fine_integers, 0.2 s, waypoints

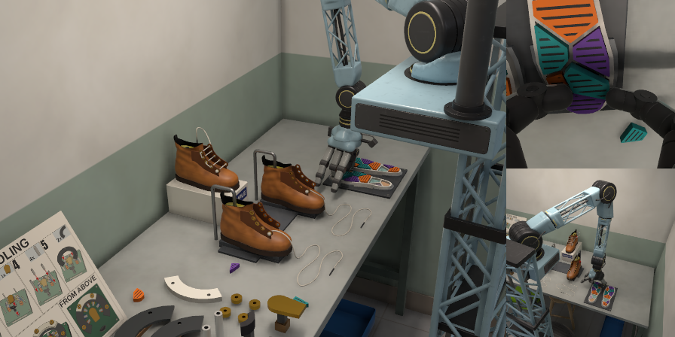R 421 -269 36, 7 2 -100, 2 100 2, 32, tips 0 -30 158, 30 112 167, 0 25 160, -30 112 166. Camera -323 1329 945, 51 -74 -45, -83 -55 -3
42064,-26926,3567,342,30741,321,3200,0,-2992,15779,3034,11217,16664,0,2538,16003,-3034,11213,16626

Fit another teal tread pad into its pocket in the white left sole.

42036,-26828,3238,332,30743,321,1719,0,-2797,15672,3034,11232,16655,0,2183,15878,-3034,11174,16674
